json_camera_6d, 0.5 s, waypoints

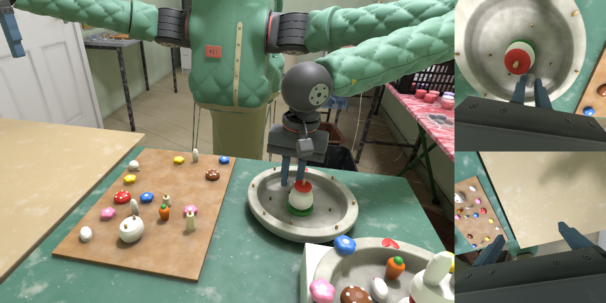R -449 -197 537, -1 86 51, -97 -14 21, 110. L 139 64 609, -1 86 51, -94 -18 29, 18. Camera 406, 1 -86 -51
{"right": {"position": [-0.449, -0.197, 0.537], "rotation": [-0.252, 0.495, -0.831, -0.968, -0.138, 0.211], "gripper": 0.110}, "left": {"position": [0.139, 0.064, 0.609], "rotation": [-0.345, 0.479, -0.807, -0.939, -0.184, 0.292], "gripper": 0.018}}

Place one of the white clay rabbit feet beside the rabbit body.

{"right": {"position": [-0.449, -0.197, 0.537], "rotation": [-0.252, 0.494, -0.832, -0.968, -0.138, 0.211], "gripper": 0.110}, "left": {"position": [0.138, 0.073, 0.614], "rotation": [-0.338, 0.477, -0.811, -0.941, -0.185, 0.283], "gripper": 0.012}}
